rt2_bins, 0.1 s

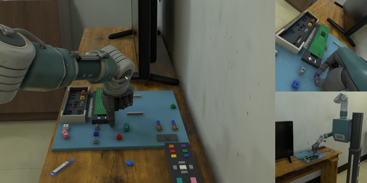R 467 -127 35, 1 6 -100, 31 95 6, 0, tips 16 35 124, 16 56 126, 6 44 67, -10 41 60, -21 41 54. Base. Camera 253 -1047 516, 27 88 -39, 95 -30 -1

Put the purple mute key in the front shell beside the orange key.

0 127 132 134 128 128 128 255 128 128 128 127 129 128 128 128 128 128 128 128 128 128 128 128 128 128
